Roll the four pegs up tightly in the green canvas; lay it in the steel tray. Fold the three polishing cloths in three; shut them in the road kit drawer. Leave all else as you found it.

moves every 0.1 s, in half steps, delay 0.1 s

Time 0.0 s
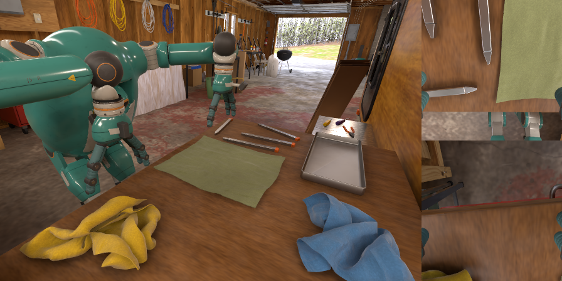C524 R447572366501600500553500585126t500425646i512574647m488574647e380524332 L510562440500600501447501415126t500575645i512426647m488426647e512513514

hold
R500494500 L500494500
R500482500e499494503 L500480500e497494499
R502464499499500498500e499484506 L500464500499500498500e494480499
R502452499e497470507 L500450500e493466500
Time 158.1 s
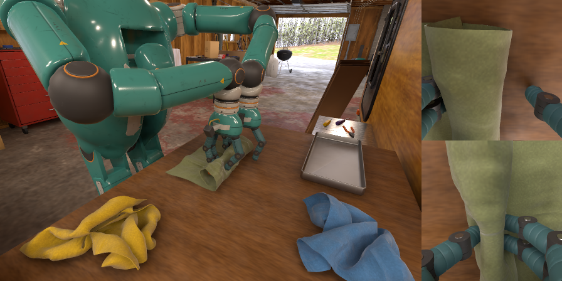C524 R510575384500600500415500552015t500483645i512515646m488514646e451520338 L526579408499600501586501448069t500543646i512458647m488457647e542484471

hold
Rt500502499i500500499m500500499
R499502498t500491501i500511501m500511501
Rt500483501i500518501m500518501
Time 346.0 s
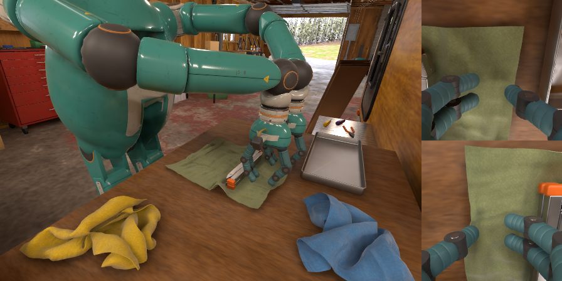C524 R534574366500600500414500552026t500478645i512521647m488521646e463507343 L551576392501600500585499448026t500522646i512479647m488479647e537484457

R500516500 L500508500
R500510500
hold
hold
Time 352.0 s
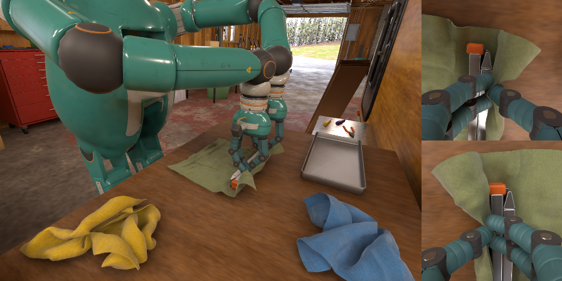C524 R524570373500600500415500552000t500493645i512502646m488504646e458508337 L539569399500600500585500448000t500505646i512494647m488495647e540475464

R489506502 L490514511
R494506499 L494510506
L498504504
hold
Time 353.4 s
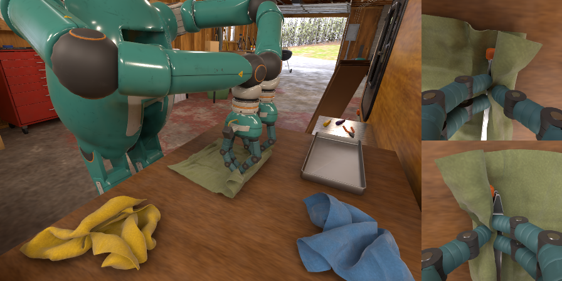C524 R519572375500600499415500552002t500490645i512509646m488509646e456509336 L535573402500600500585500448001t500510644i512491646m488491646e540475465

R488502507t500489500m500507500 L489500505t500508500
R488502507t500493500i500502500m500502500 L490500506i500497500m500497500
R486500508 L488500507
R486500508501500502500t500499501 L488500507
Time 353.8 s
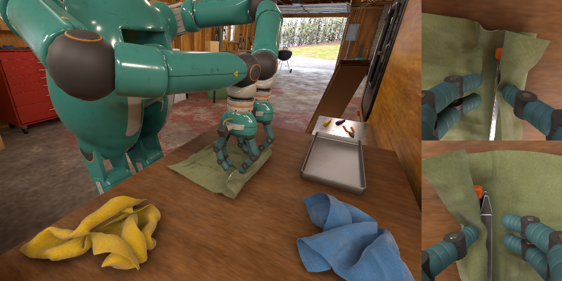C524 R517572377500600499415500552025t500477645i512518647m488519646e455510335 L532573403500600500585500448020t500520645i512482647m488482647e540474466

R486502508t500501501 L490500506t500499500
R485502509t500503500 L488502507
R485506509t500505500 L488504507
R485508509t500505500 L488506507
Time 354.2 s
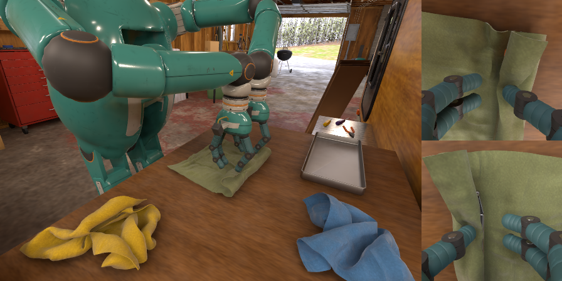C524 R514571378500600500415500552027t500475646i512518647m488519646e454510334 L530573405500600500585500448021t500520645i512482647m488482646e540474466

R485512507t500505500 L488510507
R487518506 L490514506t500500501
R489522505t500503500 L493518507
R490526504t500502500 L497518502
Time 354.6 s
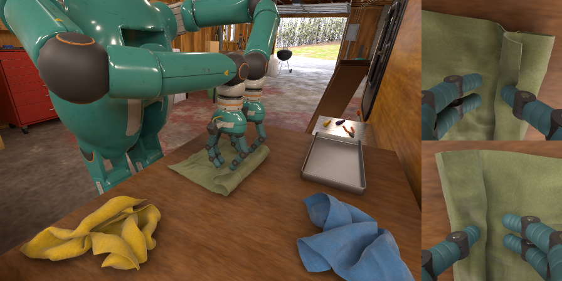C524 R512572380501600499415501552021t500480645i512518647m488519646e453511334 L527574407500600500586500448019t500518645i512482647m488482646e540474467

Lt500502501
R492524503 L502502499t500502501
Rt500499502
Rt500498503 Lt500502500
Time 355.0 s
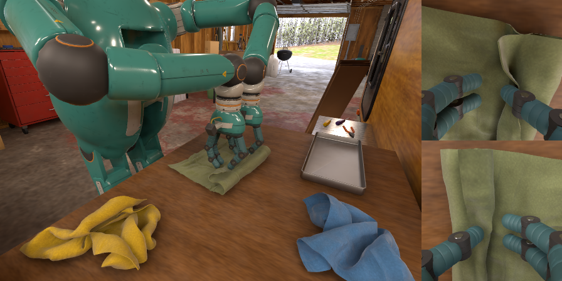C524 R511572380502600499415502552018t500484644i512518647m488519646e452511334 L526577407500600500585500448019t500518646i512482647m488482646e541475466

Rt500497503 Lt500502500
Rt500496503
Rt500495503 L503498498
Rt500494504 L504498495
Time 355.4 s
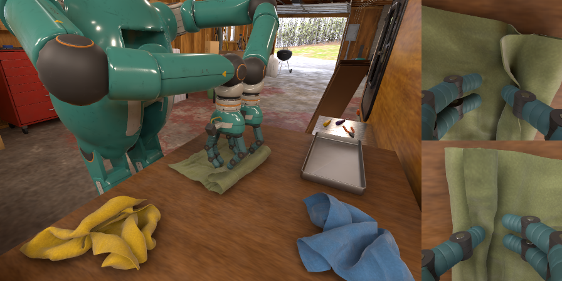C524 R511572381502600499415502552017t500485644i512518647m488519646e452511334 L526577407500600500585500448020t500519645i512482647m488482646e541475466

Rt500493504 Lt500502500
Rt500493504
Rt500492504 L502498499
Rt500492504 Lt500502501
Rt500491504 Lt500502501
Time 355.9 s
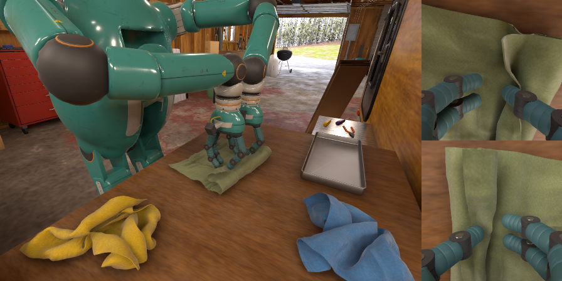C524 R511572381502600499415502552018t500484645i512518647m488519646e452511334 L527576407500600500585500448020t500519645i512482647m488482646e541475466

hold
R493524497503500508500t500491504
R495524496504500510500t500491503
R496526498t500491503
Rt500490503 Lt500500499
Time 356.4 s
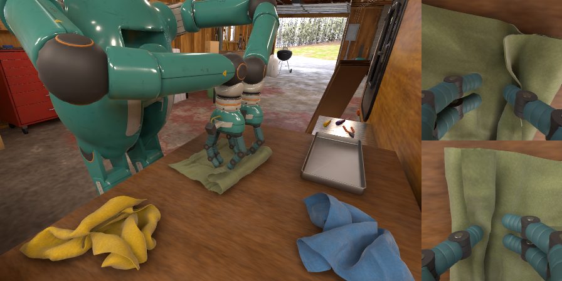C524 R511572381501600500415501552019t500482645i512518647m488519646e452511334 L527576407500600500585500448021t500520646i512482647m488482646e541475466

Lt500499500
hold
Rt500490504
R494524499
R496518498
R496514498
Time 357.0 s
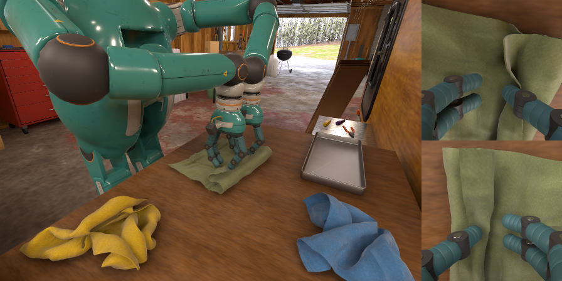C524 R511572381500600500415500552020t500481645i512518647m488519646e453511334 L527576407500600500585500448020t500519646i512482647m488482646e541475466

R498512497t500491503
R498510497
hold
Rt500494502
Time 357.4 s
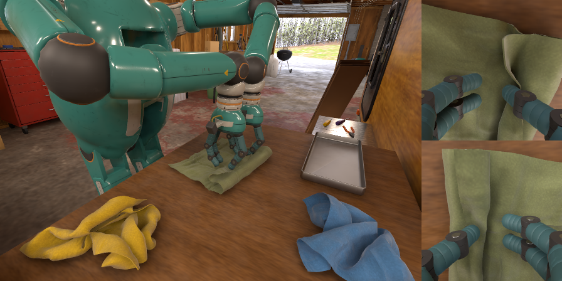C524 R511571381499600500415499552023t500478647i512518647m488519646e453511334 L527576407500600500585500448020t500519646i512482647m488482646e541475466

Rt500495501
Rt500496501
Rt500497501
R499510498t500498501
R499502498t500498500 L497502502
R497498499i500501500 L492498505t500501500i500499500m500499500
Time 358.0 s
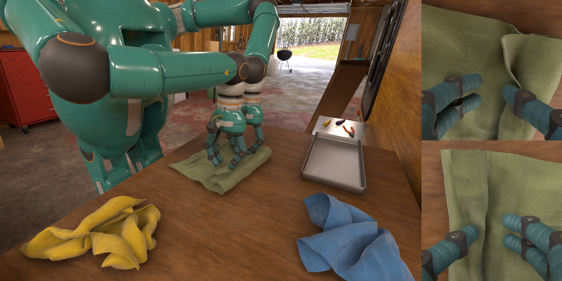C524 R511571381499600500415499552024t500478647i512518647m488519646e453511334 L527576407500600500585500448020t500519646i512482647m488482646e541475466

R497494502 L489494509e497486499
R493490507t500500499 L487490513
R487492513t500503499 L485488514
R487498513t500504499 L487492513
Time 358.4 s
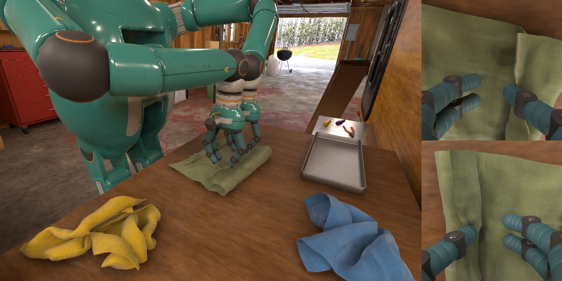C524 R510570381498600501415498552026t500476647i512519647m488519646e453510333 L525574409500600500585500448022t500520646i512481647m488481646e540472467

R492502505
hold
R500502500
hold
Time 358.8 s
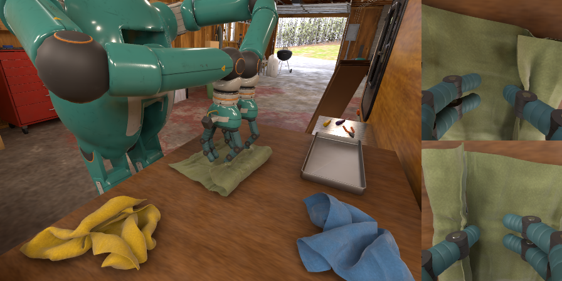C524 R508569383498600501415498552023t500479646i512519647m488519646e452510333 L523573410500600500585500448022t500520646i512481647m488481646e540471468

hold
hold
L498504501
R500504500 L497504502
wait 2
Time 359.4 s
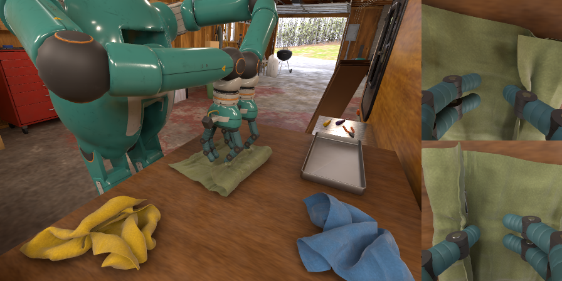C524 R508569383498600501415498552022t500479646i512519647m488519646e453510333 L523574410500600500585500448022t500520646i512481647m488481646e540471468

hold
R485502514500504500500t500498500i500502500m500502500 L492502510500506500500t500502500i500498500m500498500
R470502528499510498500 L482502521500510500500
R458504535499514498500 L473502529500514500500
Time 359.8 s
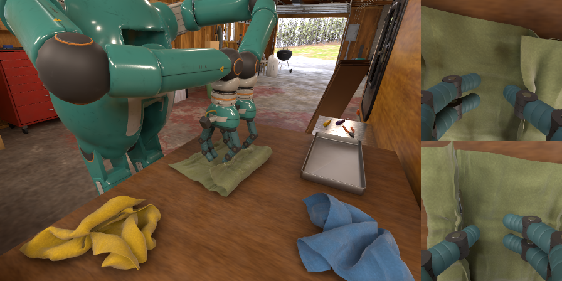C524 R506570385498600501416498554024t500479646i512520647m488519646e452511333 L522574412500600500584500446024t500521646i512480647m488480646e541471468

R453504538499516498500 L469502533500516500500
R453508538500514500500 L469502533500514500500
R456508535500510500500 L470502531500512500500
R463512528500506500500 L474506526
